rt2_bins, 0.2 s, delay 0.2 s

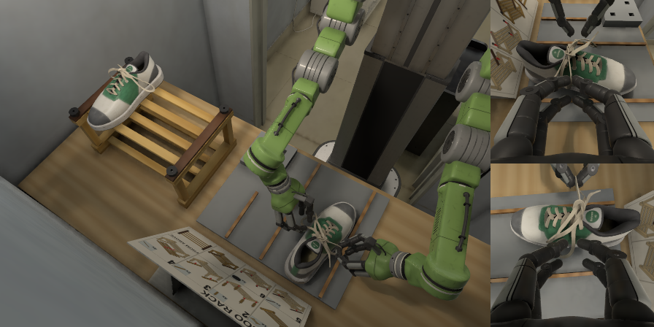R 537 -38 107, 3 50 -87, 100 -5 0, 12, tips 18 -13 147, 18 15 147, -18 24 146, -18 -25 147. L 550 99 102, -1 -70 -71, -100 2 0, 0, tips 19 5 144, 18 -10 144, -18 -8 147, -18 8 146. Base. Camera 880 50 1024, -39 -30 -87, -55 84 -4

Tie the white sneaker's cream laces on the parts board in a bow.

0 128 129 126 128 128 128 230 128 128 128 128 128 128 128 128 128 128 128 128 128 128 128 128 128 128 255 128 128 128 128 128 128 128 128 128 128 128 128 128 128 128
